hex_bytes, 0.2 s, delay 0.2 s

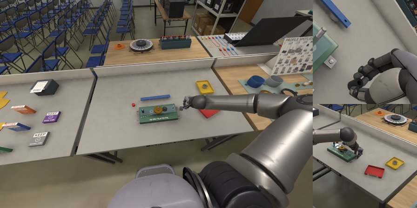R 195 582 389, 0 100 0, -4 0 100, 9, tips 12 25 104, 20 47 106, 5 46 105, -9 35 48. Base. Head -8 55. Camera 1450, 0 82 57, 100 0 0

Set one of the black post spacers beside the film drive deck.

7FB80481E800800800FFF8037EA80B80080080080080080080080D7F5800800800800800
